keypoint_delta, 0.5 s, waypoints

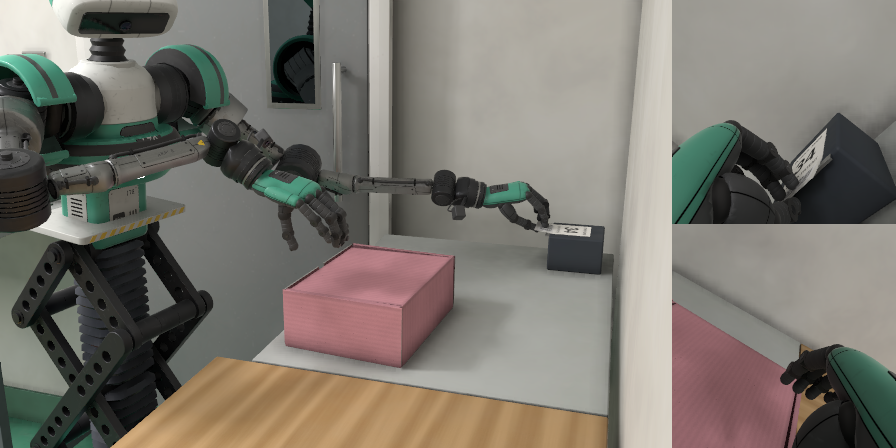R -36 356 1183, 29 96 2, 88 -26 -40, 78, tips 15 0 124, 21 93 125, 4 93 125, -12 93 122, -27 92 108. L 436 448 1578, 68 73 8, -72 64 26, 4, tips 15 -38 124, 21 -59 125, 4 -56 126, -13 -51 122, -27 -53 109. Base. Camera 531, 0 27 96, 100 1 0

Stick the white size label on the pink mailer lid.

R505496495507496496483507512t500510500i500490500m500491500r500492500l500491501 L499494501502498500495504502t502488496i499507498m500505498r500499500l500500500 B500500500
